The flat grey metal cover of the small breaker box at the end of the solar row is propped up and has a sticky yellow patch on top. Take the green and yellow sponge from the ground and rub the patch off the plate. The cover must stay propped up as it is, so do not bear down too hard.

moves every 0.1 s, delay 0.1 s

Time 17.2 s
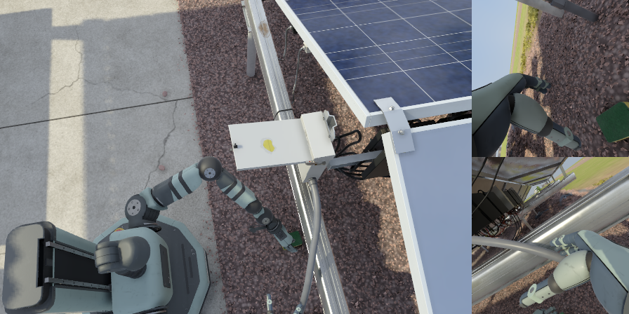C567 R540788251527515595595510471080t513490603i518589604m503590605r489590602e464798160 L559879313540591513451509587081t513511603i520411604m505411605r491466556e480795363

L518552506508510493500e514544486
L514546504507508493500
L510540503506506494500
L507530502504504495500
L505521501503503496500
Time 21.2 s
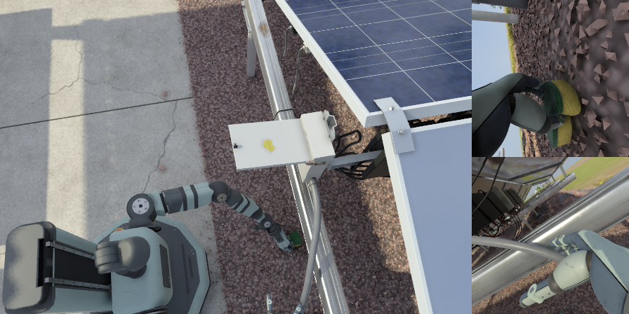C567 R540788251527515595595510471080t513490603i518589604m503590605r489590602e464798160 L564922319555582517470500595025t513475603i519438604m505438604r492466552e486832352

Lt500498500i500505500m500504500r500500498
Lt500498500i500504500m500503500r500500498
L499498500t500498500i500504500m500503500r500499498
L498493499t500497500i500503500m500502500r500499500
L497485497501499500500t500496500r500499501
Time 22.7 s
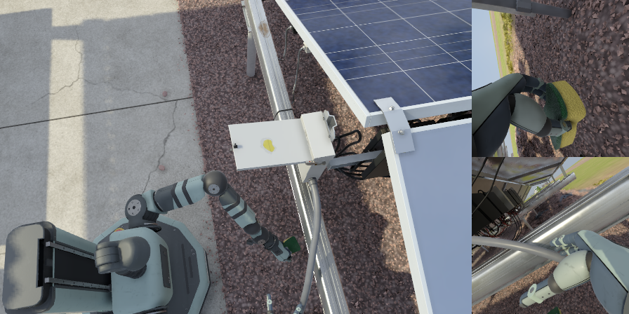C567 R540788251527515595595510471080t513490603i518589604m503590605r489590602e464798160 L556883303545583533454490588041t512489605i520436606m506436606r492466554e485795348

L480453491503494502500e486466493
L479453492503494502500e483466492
L477453493503495502500e481467491
L477454493503495502500
L479460495502496501500
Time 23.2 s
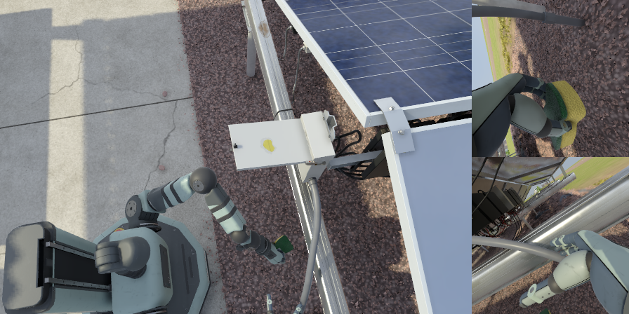C567 R540789251527515595595510471080t513490603i518589604m503590605r489590602e464798160 L544856299537583542445483582041t512489605i520436605m506435606r492466554e477776345

L482467496501497501500
L486475498501497500500
L490481498501498500500
L494490499
hold
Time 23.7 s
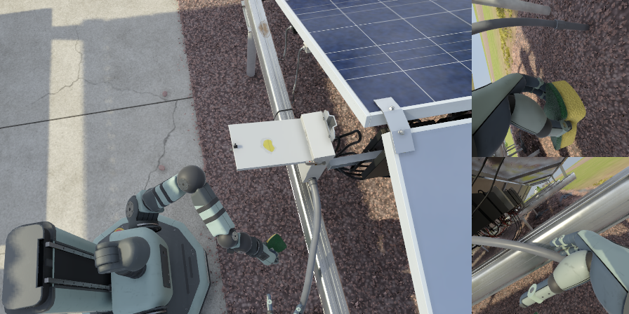C567 R540788251527515595595510471080t513490603i518589604m503590605r489590602e464798160 L536842297534582546441481578041t512489605i520436605m506435606r492466554e468765342

hold
hold
L500498500
R499496501e499496500 L500496500e502498500
R499493500e499492500 L500493500e502495500
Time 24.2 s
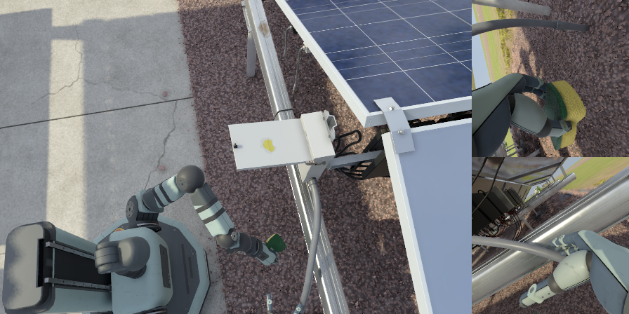C567 R540788251527515595595510471080t513490603i518589604m503590605r489590602e464798160 L536842297534582546441481578041t512489605i520436605m506435606r492466554e468765342

R499489501e499489500 L499490501e502491500
R499486500e500487500 L499486501e501487499
R499482501e501484500 L499483500e501484499
R499480500e500481500 L500480500e501481499
R500477500e500478500 L500477500e501479499
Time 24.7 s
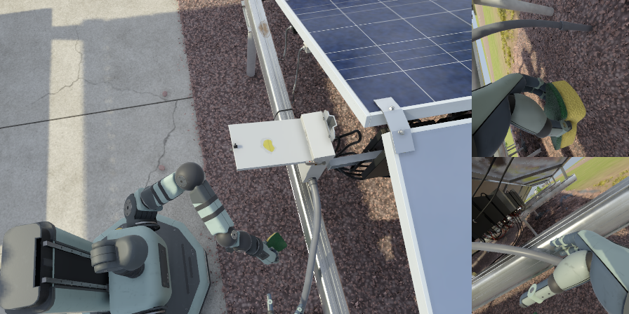C567 R540782251527515595595510471080t513490603i518589604m503590605r489590602e464792160 L536835297534582546441481578041t512489605i520436605m506435606r492466554e468759342

R499474500e500476501 L500474501e500477499
R499471501e501475501 L499471501e498476500
R499474501e501476501 L499474500e499478499
R499478501e500479500 L499478500e501480499
R500480500e500480500 L500481500e502481499
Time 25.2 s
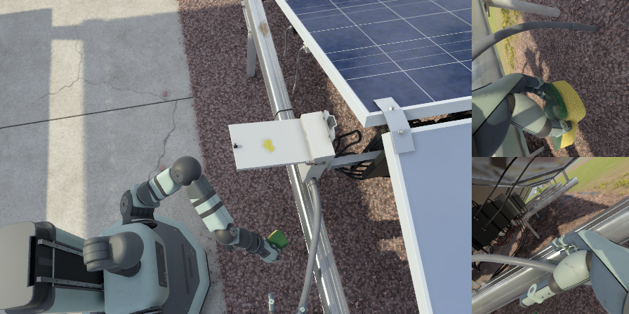C567 R540769251527515595595510471080t513490603i518589604m503590605r489590602e464780160 L536822297534582546441481578041t512489605i520436605m506435606r492466554e467747342

R500479500e500480500 L500479501e501480499
R499478500e500479500 L500478500e501480499
R499478501e500479500 L499478500e501480499
R499478501e501479500 L499478500e501480499
R499479501e501480500 L499479501e501480499
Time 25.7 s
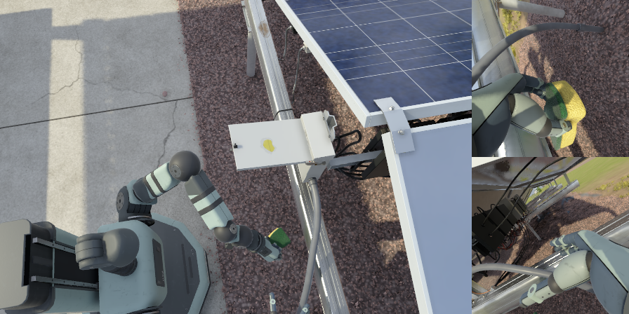C567 R540758251527515595595510471080t513490603i518589604m503590605r489590602e464769160 L536811297534582546441481578041t512489605i520436605m506435606r492466554e467736342

R499479500e500480500 L499479501e501480499
R499479500e500480500 L499480501e502480499
R499477500e500478500 L500478500e501479499
R499478501e500478500 L500478500e501479499
R499478501e501479500 L499478500e501480499
